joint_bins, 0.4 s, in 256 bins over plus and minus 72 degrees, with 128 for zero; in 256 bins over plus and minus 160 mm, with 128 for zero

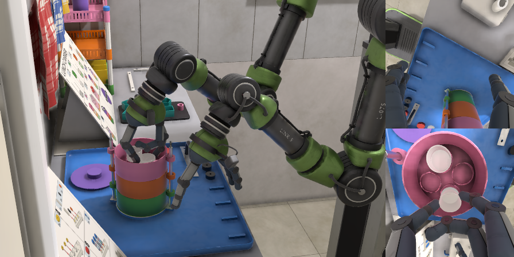R joints -34 26 102 -14 -91 -162, 557 69 166, 0 0 -100, -98 -20 0, 9, tips 0 -25 146, 12 24 148, -12 -22 98. L joints -9 -2 136 -20 -97 -158, 440 199 136, 0 0 -100, 93 37 0, 126, tips 0 79 143, 12 -78 144, -12 -79 144. Torso joints 586. Base. Camera 660 1103 761, -18 -87 -45, -98 19 2

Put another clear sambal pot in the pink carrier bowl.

128 126 128 129 131 128 0 128 128 128 128 128 128 128 128 128 128 128 128 128 128 128 255 128 128 128 128 128 128 128 128 128 128 128 128 128
